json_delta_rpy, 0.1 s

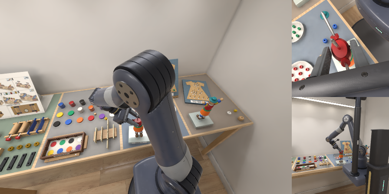R 328 120 176, -24 -66 -71, -94 34 0, 39. Base. Camera 18 138 700, 66 -14 -74, -21 -98 0

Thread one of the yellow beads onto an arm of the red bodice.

{"arm": {"position": {"x": 2.1, "y": 4.5, "z": 12.7}}}
